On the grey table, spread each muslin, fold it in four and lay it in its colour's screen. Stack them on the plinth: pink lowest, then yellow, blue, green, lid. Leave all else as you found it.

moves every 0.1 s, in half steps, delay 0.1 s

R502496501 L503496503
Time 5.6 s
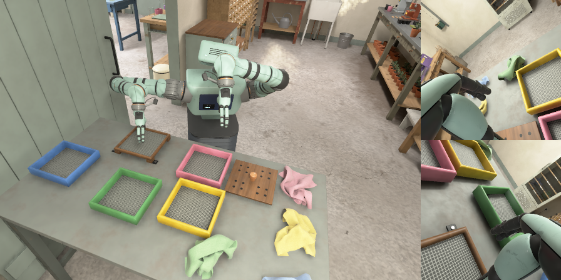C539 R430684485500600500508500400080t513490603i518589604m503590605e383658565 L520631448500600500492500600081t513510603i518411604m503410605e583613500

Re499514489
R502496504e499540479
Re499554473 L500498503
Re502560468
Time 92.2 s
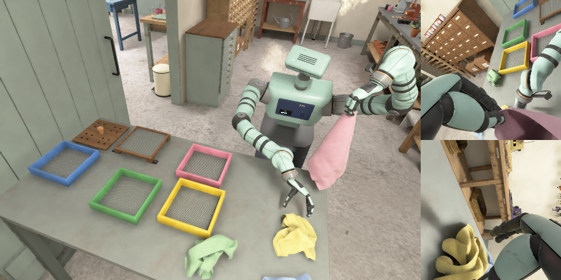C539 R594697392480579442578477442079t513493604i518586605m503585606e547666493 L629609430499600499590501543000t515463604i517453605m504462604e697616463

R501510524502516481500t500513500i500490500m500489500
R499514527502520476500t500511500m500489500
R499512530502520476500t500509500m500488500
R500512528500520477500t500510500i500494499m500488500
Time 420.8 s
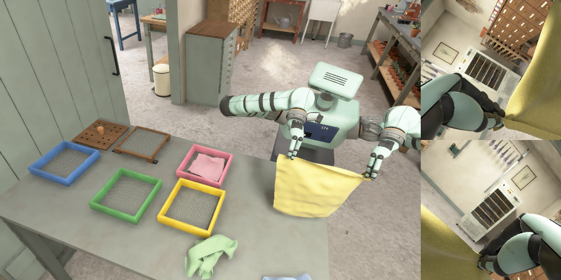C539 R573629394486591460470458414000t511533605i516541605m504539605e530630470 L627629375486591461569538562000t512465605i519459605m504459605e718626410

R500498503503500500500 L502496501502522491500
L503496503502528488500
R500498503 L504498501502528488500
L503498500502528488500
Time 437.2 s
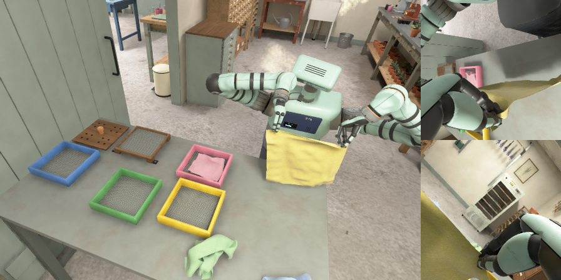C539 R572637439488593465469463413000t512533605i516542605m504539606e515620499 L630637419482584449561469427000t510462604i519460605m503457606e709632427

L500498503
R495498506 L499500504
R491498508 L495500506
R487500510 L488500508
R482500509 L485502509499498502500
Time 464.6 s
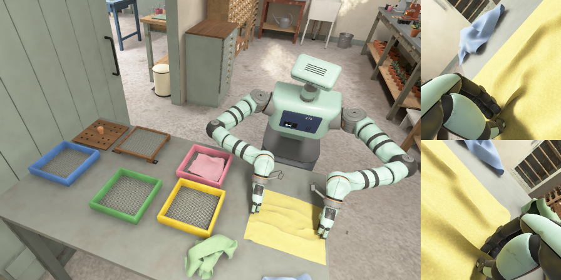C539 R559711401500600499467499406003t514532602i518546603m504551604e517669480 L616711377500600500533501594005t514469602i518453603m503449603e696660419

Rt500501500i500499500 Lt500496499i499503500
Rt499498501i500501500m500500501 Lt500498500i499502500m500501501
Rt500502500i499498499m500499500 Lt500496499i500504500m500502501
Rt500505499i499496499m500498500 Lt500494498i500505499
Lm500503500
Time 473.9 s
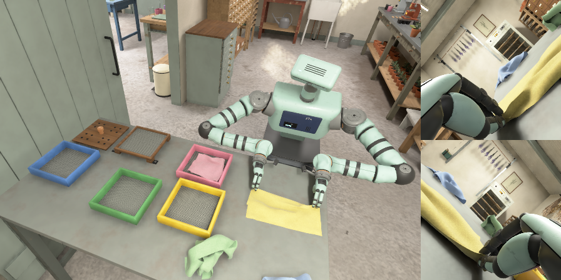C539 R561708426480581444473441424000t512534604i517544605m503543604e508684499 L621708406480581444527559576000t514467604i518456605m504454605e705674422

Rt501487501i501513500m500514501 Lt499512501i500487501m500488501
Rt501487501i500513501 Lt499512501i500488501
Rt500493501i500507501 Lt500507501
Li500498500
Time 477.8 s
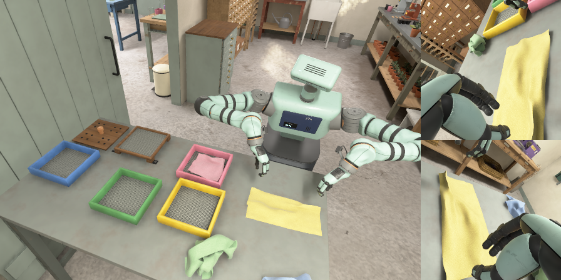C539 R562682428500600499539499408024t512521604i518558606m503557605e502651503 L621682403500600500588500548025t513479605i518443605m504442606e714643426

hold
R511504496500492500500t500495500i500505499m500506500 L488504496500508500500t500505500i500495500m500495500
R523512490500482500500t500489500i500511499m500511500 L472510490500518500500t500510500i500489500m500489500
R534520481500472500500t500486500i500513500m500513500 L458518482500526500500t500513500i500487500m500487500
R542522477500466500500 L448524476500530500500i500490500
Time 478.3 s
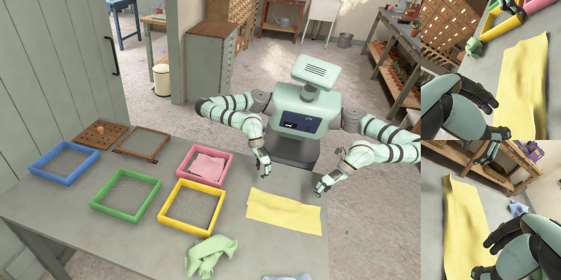C539 R565684426500600500547500412036t512515604i518564605m503564605e504654498 L617684401500600500592499540037t513485605i518436606m504435606e709646423

R545524477500464500500t500494500i500505500 L443524475499532502500
R545524477500464500500 L444524477499532502500
R546524478500464500500 L445524479499534502500
R546524478498464499500 L444524477499534502500
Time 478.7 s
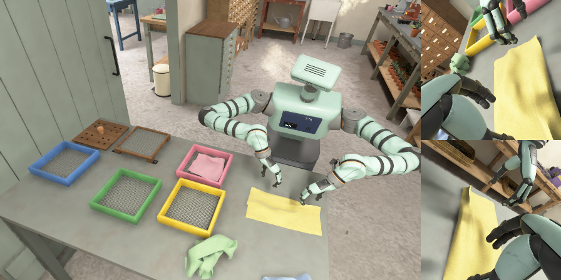C539 R575690420500600501570500428051t512507604i518571605m503571605e510661488 L604690396501600501599499516052t512493605i518429606m504429606e695654418

R545524477498464499500 L443524475499532502500
R543524478500464500500 L445522476497532500500
R541524482500468500500 L451524481497530500500
R533526485497472500500 L460526486499524502500
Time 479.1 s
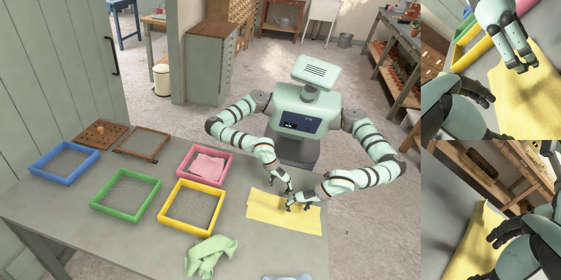C539 R583695415500600501585500447052t512507604i518572605m503571605e517666480 L593695390500600501600500494052t513493605i518429606m504429606e682659417

R523528490497476500500 L472526493499518502500
R515528494500482500500 L484528500497512500500
R513528497500484500500 L490528502497510500500
R511526499500486500500 L490526502500508500500
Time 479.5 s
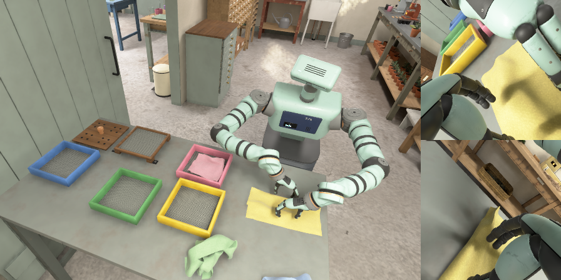C539 R589702412500600501593500464052t512507604i518572605m503571605e523671475 L586702388500600500598500479052t513493605i518429606m504429606e671664418

R508520499500490500500 L492520501500506500500
R506514499497492500500 L495514503499504502500
hold
R502498501500498500500
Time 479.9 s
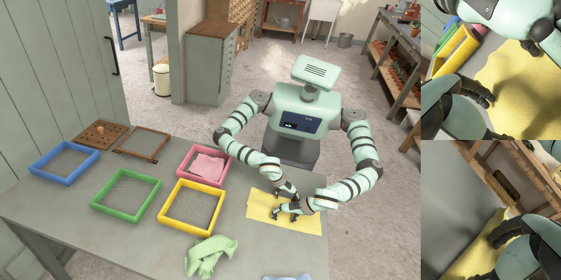C539 R591708412500600500596500473052t512507604i518572605m503571605e525674474 L584707388500600500596500473052t513493605i518429606m504429606e667667419

L502496501
R500498503 L502498501
hold
R500500503
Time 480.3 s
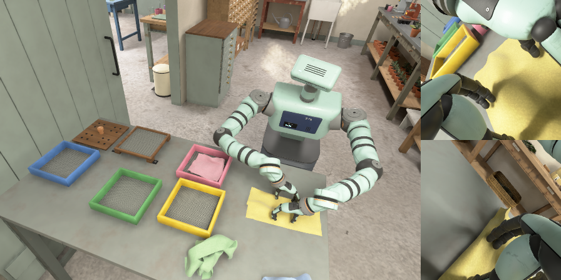C539 R591708412500600500597500474052t512507604i518572605m503571605e526675474 L584708388499600500596501473052t513493605i518429606m504429606e667667419

R502500501 L503500503
R502504501 L503504503
R500506503 L502506501498500499500
R500506503500502500500 L500508503
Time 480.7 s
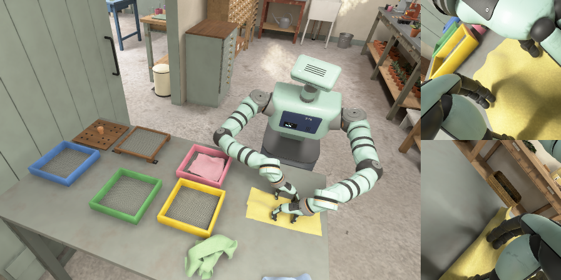C539 R591709412500600500596500474052t512507604i518572605m503571605e526676474 L584709388500600500596500474052t513493605i518429606m504429606e667668419

R500506503 L500506503
R500504503499500502500 L502504504
R502502501
Rm500501500 L502500501
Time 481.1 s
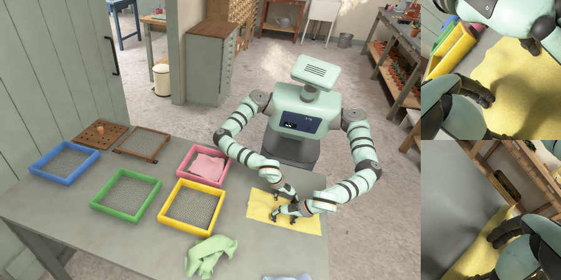C539 R591710412500600500596500473052t512507604i518572605m503571605e526676474 L584710388500600500596500473052t512493605i518429606m504429605e667669419

L502500501501500498500
hold
Lm499500500
Rt500503500i500497500m500498500 Lt500497500i500502500m500503500
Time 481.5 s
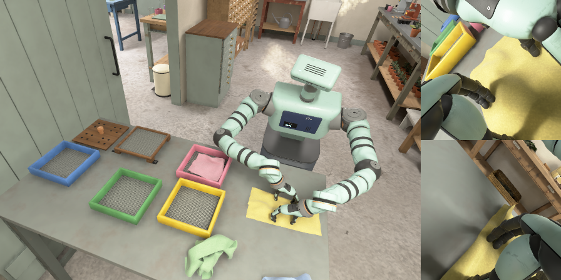C539 R591711412500600500596500473052t512507604i518572605m503571605e526676474 L584710388500600500596500473052t512493605i518429606m503429605e666669420

R499502502t500509500i500491500m500492500 L502502501t500491500i500508500m500508500
R499504502t500512500i500488500m500488500 L502504501t500488500i500511500m500512500
Rt500512500i500488500m500488500 Lt500488500i500511500m500512500
Rt501511500i500488500m500489500 Lt501489500i500512500m500512500
Rt501510500i500495500m500496500 Lt501489500i500506500m500505500
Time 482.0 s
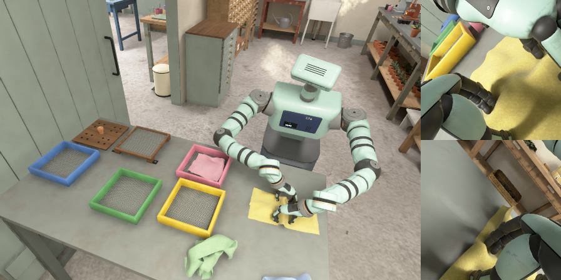C539 R591710412500600500596500473032t512516605i518561605m503559605e526676474 L584710388501600500596499473033t512485605i518439606m504440605e666669420

R500506500t501504500i500495500m500496500 Lt501496500i500506500m500505500
Rt500505500i500496500 L502506501t500495500m500502500
Rt500503499i500498500m500499500 Lt501496499i500503499m500501500
Rt501509498i500495499m500498500 Lt501490498i500506498m500502499
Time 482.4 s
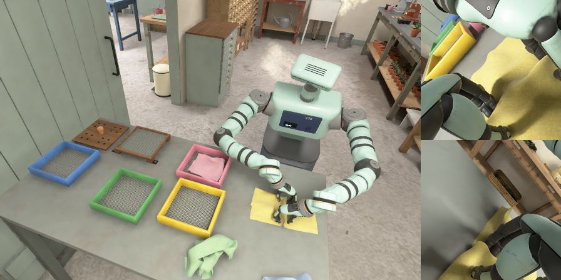C539 R591710412500600500596500473022t512520605i518556606m503555605e526676474 L584710388501600500596499473022t512481605i518445606m504446605e666669420

Rt502514497i500492498m500496499 Lt502485496i500509497m500504498
Rt502514496i500491497 Lt502485496i500509498m500505499
Ri500492498m500496499
Rt500507498 Lm500502500
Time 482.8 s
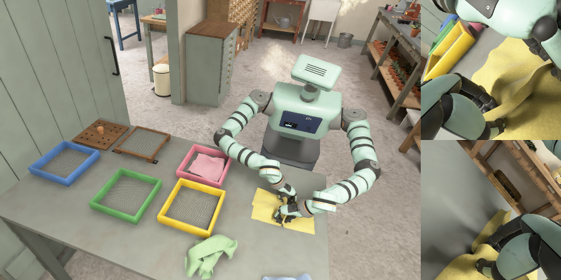C539 R591711412500600500596500473007t513531602i518550604m503551604e526677474 L584711388501600500596499473005t513469602i518453604m504450604e666669420

Rt500505499 Lt500497499
Rt500504499 Lt500499500i500501500
Rt501501500i500497500 Lt500501501i500500501m500500501
Rt501503499 Lt500500501
Rt501506499i499494499m500498500 Lt500495499i499504499m500502500
Rt501508498i499494498m500498500 Lt501492498i499505498m500503499
Rm500497500 Lt501491497i499506498m500504499
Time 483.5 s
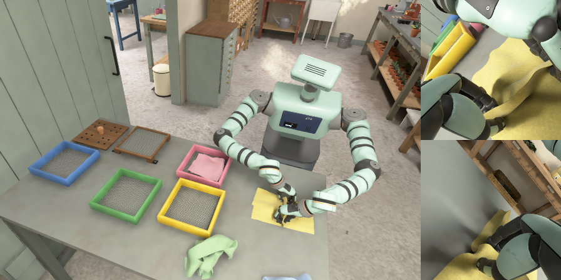C539 R591711412500600500596500473005t513531603i518549605m503549604e526677474 L584711388500600500596500473003t513468603i517454604m504451604e666669420

Rt501508497i500493498
hold
Rt501508497m501498499 Li500506498
Lm500503499
hold
Rm500498500
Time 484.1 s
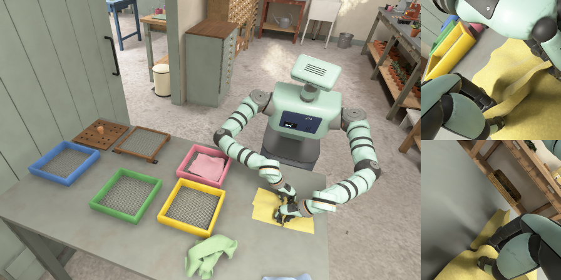C539 R591711412500600500596500473001t513533603i518547604m504547604e526677474 L584711388500600500596500473001t513467603i517455604m503453604e666669420

hold
R500502503
R500496503i500494498 L504496501
R500490500 L504488501
R502480501 L503480503t501492498i500506498
R500474503m500497499 L502474504e496482499
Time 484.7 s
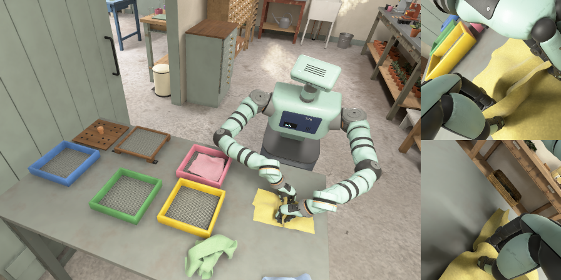C539 R591709411500600500596500473000t513533602i518546604m504547604e526675474 L584709388501600500596499473000t513467602i517455604m503454604e667668419

R502472504 L502472504499500502500m500503499
R502470504t501508498 L503470503t501491497i499507497
R499466502 L502466501499502502500m500504499
R497462500497500500500i499494498 L499462502497502500500
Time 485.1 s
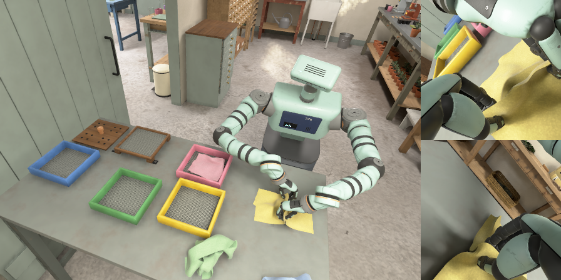C539 R591704412500600500596500473000t513533603i518546604m504546604e525673474 L584704388500600499596500473000t513466603i517455605m503453605e667665419

R499458502496502502500t501509497m500497499 L496458502496502502500
R499456502495502503500i499493498 L496456505496502502500i500508497
R497456500496502502500 L496456505494502501500
R497456500494502501500 L496456502494502501500
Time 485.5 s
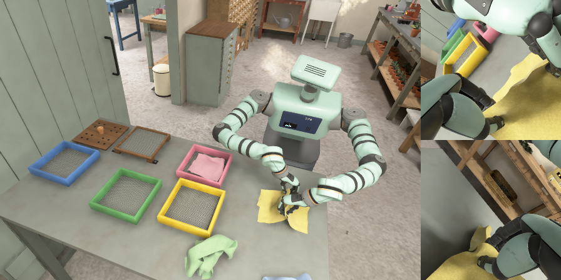C539 R590694411498600496596501472000t513534603i518546605m503546605e524666473 L583694388499600496596500472000t513467603i517455605m503454605e667659419

R496458502494502501500i499492497m500497499 L496456502495502503500
R497456503496502502500t501510497 L495456503495502503500
R499456502495502503500 L496456502493502502500
R497454500493502502500 L495454503493502502500
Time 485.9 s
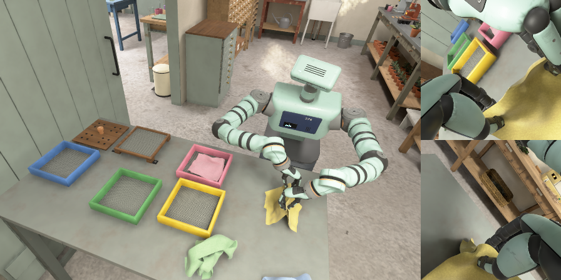C539 R589684411497600492595501470000t513534603i517546605m503546605e524661473 L582684387497600491595500470000t513467603i517455605m503454605e666654419

R494454501490502502500m500496498 L495454503492502501500
R492454501490502502500i500491497 L492454504490502502500
R492454501490502502500 L490454502489502504500
R493454502489502504500t502511496 L490454502489502504500
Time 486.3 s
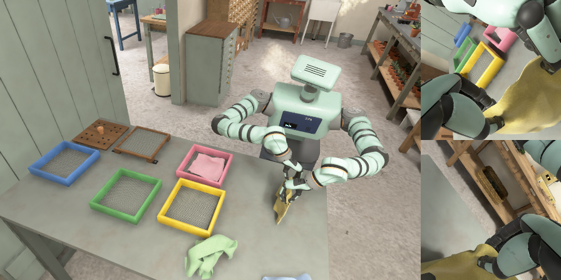C539 R587675411495599485595500469000t513534604i518546605m503546605e522655474 L580675387495599485595500468000t513467603i517455605m503454605e664649420

R493454502489502504500 L492454504490502502500
R494454501490502502500 L492456504490502502500e484474507
R496464502493502502500 L495464503492502504500
R497476503496502502500 L497474503495502503500
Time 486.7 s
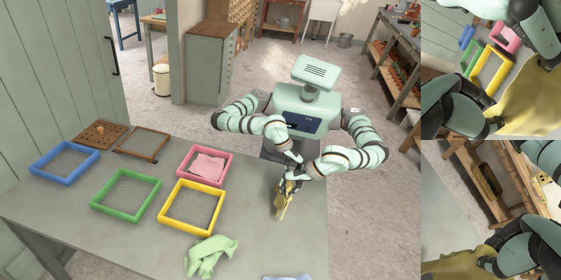C539 R585666410492597478594500467000t513534604i518546605m503546605e522650475 L577666387492597478594500467000t513467603i517455605m503454605e663644421

R499488502
hold
L502498501
hold
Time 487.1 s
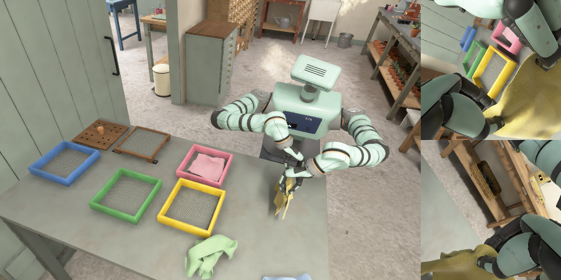C539 R585665410492597478594500467000t513534604i518546605m503546605e522650475 L577665387492597477594500466000t513467603i517455605m503454605e662643421

hold
hold
hold
hold
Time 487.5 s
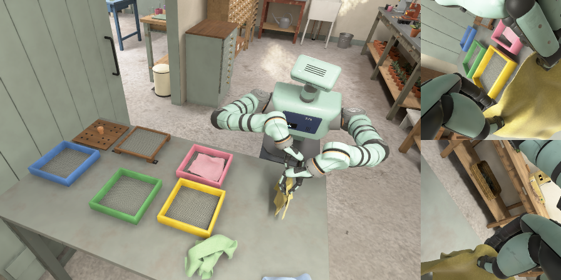C539 R585665410492597478594500467000t513534604i518546605m503546605e522650475 L577665387492597477594500466000t513467603i517455605m503454605e662643421

hold
hold
hold
hold
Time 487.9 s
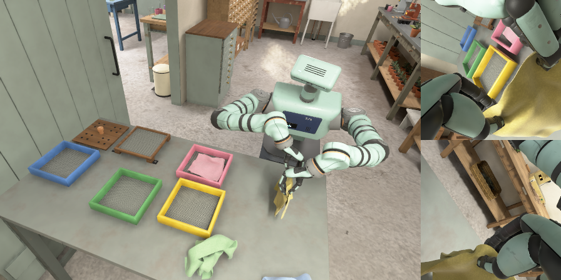C539 R585665410492597478594500467000t513534604i518546605m503546605e522650475 L577665387492597477594500467000t513467603i517455605m503454605e662643421

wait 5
B500499500
B501493500
B503484500
R495498503498500499500 B504474500
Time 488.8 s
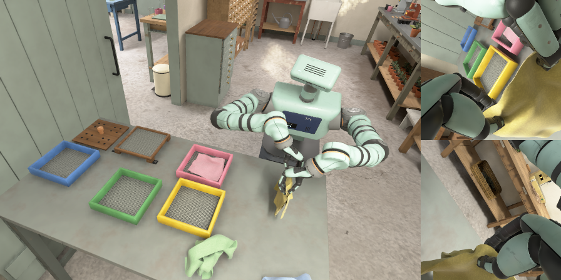C539 R583664411491597478594501467000t513534604i518546605m503546605e518650476 L575664387491597477594501467000t513467603i517455605m503454605e659643422

B505465500
B507456500
B508449500
B508443501
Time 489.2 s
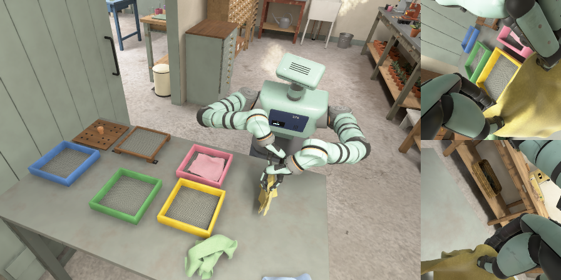C539 R567665414492597478594500467000t513534604i518546605m503546605e505650479 L558664391491597477594500466000t513467603i517455605m503454605e646643424

B509438501
B510436500
R497496503 B510434500
B510433500
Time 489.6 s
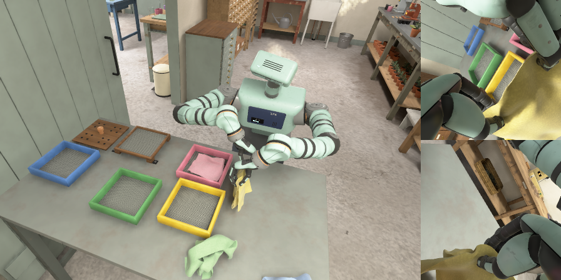C539 R539665419492597478594500467000t513534604i518546605m503546605e479650483 L531665396492597477594500467000t513467603i517455605m503454605e620643429

B510435500
B510439500
B509444500
L509496502500500500500 B508449500
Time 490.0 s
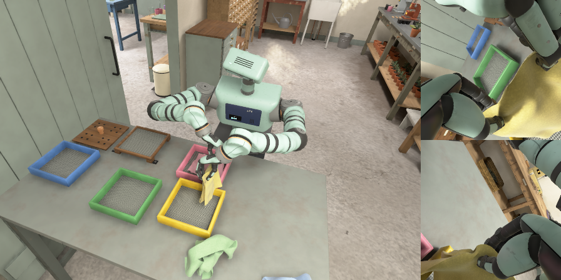C539 R511665424492597477594500467000t513534604i518546605m503546605e451650489 L503665401492597477594500467000t513467603i517455605m503454605e592643434

B507457501
B505466501
B503475500
B502484500
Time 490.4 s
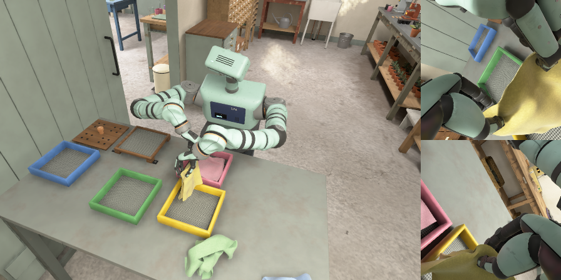C539 R494665427492597478594500467000t513534604i518546605m503546605e432650492 L486665404492597477594500467000t513467603i517455605m503454605e573643438

hold
hold
hold
hold
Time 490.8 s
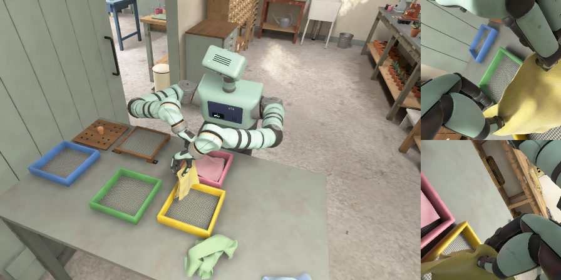C539 R492665428492597478594500467000t513534604i518546605m503546605e428650493 L484665405492597477594500467000t513467603i517455605m503454605e569643439

hold
hold
hold
hold
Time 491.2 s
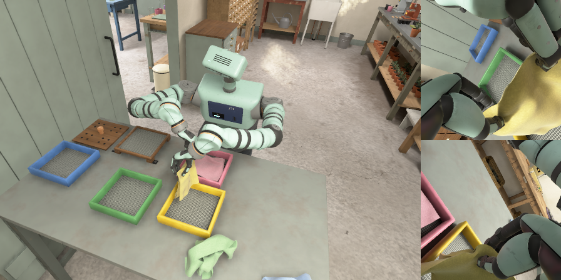C539 R491665428492597477594500467000t513534604i518546605m503546605e428650493 L484665405492597477594500467000t513467603i517455605m503454605e569643439

R503496497497500500500 L503496497499500502500
R496496492496500502500 L499496492496500502500
R493496487493500502500 L494498488493500502500
R493496484492500504500 L493498484490500502500
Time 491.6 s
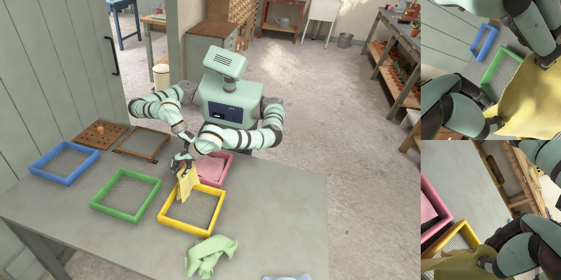C539 R491664426491597476594500467000t513534604i518546605m503546605e428650492 L483664403491597475594500467000t513467603i517455605m503454605e568643439

R494496482490500502500 L492496481490500502500
R492496481490500502500 L493496484490500502500
R492496481490502502500 L493496484490500502500
R493496484492500504500 L493496484492500504500
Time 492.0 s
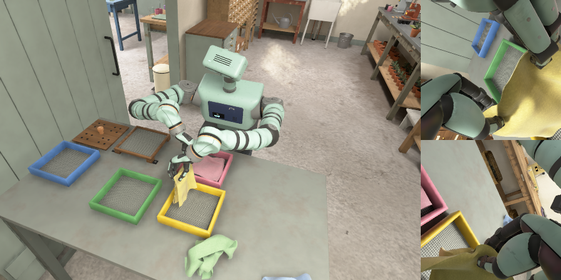C539 R489664421489594468594500467000t513534604i518546605m503546605e429651492 L481664398489594468594499467000t513467603i517455605m503454605e564643440

R494496488492500504500 L494496488492500504500
R498496490 L496496492
R500496497497500500500 L500496497
R502496501
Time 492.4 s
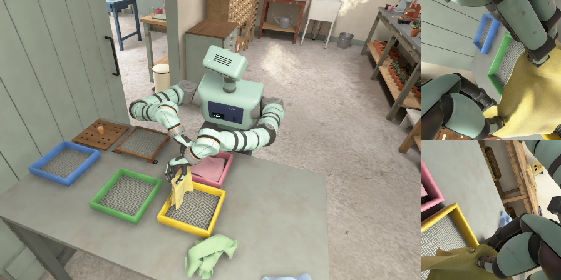C539 R487664418488593465594500467000t513534604i518546605m503546605e429652491 L479664395488593465594500467000t513467603i517455605m503454605e562643441

hold
hold
L503496503499500502500
hold
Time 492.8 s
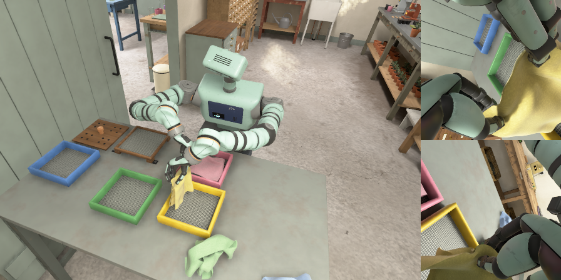C539 R487664418488593465594500467000t513534604i518546605m503546605e429652491 L479664395488593465594500467000t513467603i517455605m503454605e563643441

hold
hold
hold
L503498505
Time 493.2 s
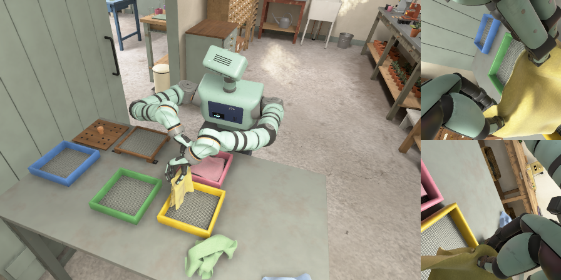C539 R487664418488593465594500467000t513534604i518546605m503546605e429652491 L479664395487593465594500467000t513467603i517455605m503454605e563644441

hold
hold
hold
hold
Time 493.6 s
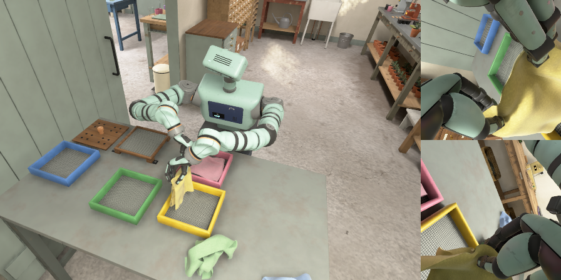C539 R487664418488593465594500467000t513534604i518546605m503546605e429652491 L479664395487593465594500467000t513467603i517455605m503454605e563644441

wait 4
R500498503
R500504503 L502502504
R500510503 L502510504
R500516503 L502518504
R500522503 L502522504
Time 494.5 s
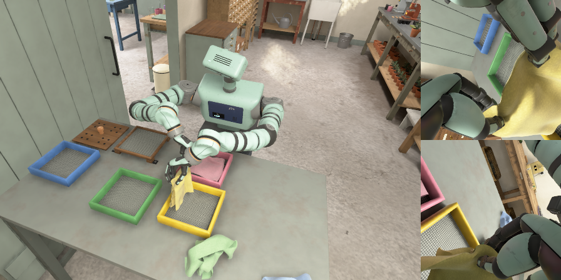C539 R487666418488593465594500467000t513534604i518546605m503546605e429653491 L479665395487593465594500467000t513467603i517455605m503454605e563644440

R500524503 L500522503
R500522503 L500522503
R497520503 L498522506501500498500
R496518505502500501500 L498520506
